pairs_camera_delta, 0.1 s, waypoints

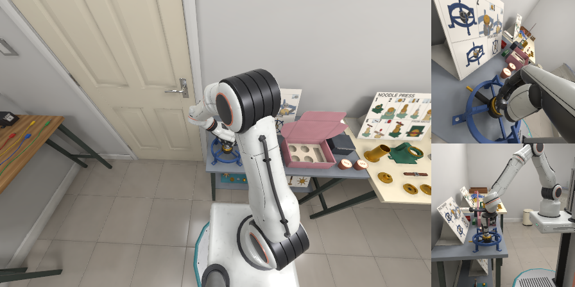R 68 -5 902, 5 57 82, 100 -8 -1, 9, tips 23 51 175, 32 74 175, 7 88 179, -14 61 79, -31 59 72. Base. Camera 829, 0 -58 -81

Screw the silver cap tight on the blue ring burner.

position x=+0 y=+1 z=-1 rotation rx=-0.3 ry=-0.2 rz=-0.2 grip=+5 thumb thumb_x=+0 thumb_y=-3 thumb_z=+0 index index_x=+0 index_y=+3 index_z=+1 middle middle_x=+0 middle_y=+3 middle_z=+0 ring ring_x=+1 ring_y=+0 ring_z=+0 little little_x=-1 little_y=+0 little_z=+0 | base forward=+0 left=+0 turn_left=+0.0
